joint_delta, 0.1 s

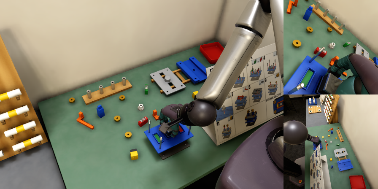R joints 37 75 42 133 27 -65 -48, 404 34 75, -1 0 -100, 98 -18 -1, 31, tips 14 21 124, 24 66 125, 6 67 125, -10 43 56, -22 42 51. Torso joints 824. Camera 64 433 807, 53 -43 -73, -63 -78 0

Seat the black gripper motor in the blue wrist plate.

R499503499498499501500485t501519495i499490497m500492497r500500500l500500500
